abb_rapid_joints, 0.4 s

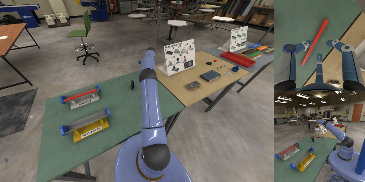R joints 22 61 -24 41 23 68 48, 652 -353 939, 19 -12 -97, 4 -99 13, 45, tips 0 -31 147, 27 15 147, -26 15 146. Torso joints 503. Base. Camera 11 113 1528, 61 -33 -72, -48 -88 0
MoveAbsJ [22.5,60.7,-24.4,41.0,23.1,68.5,48.0], vmax, fine, tool0;
g_MoveTo 45.5;
Set_thumb [0.0,-31.0,146.6];
Set_index [26.6,15.4,146.6];
Set_middle [-26.3,15.5,146.1];
Set_torso [503.3];
Set_base [0.0,0.0,0.0];

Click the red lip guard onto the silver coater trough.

MoveAbsJ [25.3,66.3,-23.7,34.5,22.8,75.9,48.1], vmax, fine, tool0;
g_MoveTo 35.6;
Set_thumb [0.0,-26.0,146.6];
Set_index [22.6,12.4,146.6];
Set_middle [-23.3,13.5,146.1];
Set_base [0.2,0.0,0.0];
